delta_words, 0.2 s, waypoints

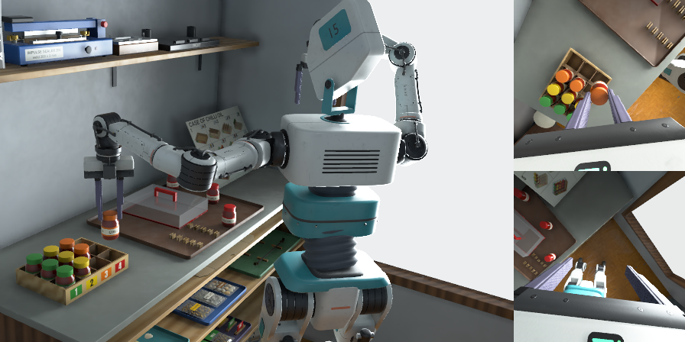R 244 401 1963, 0 100 0, 97 0 24, 128. L -362 650 1402, 1 100 1, 96 -1 29, 40. Base. Camera 1679, 3 33 94, 100 -8 0

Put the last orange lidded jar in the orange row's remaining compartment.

R right 0 L left 23 down 5 near 33 tipaway 0 close 40 B500500500
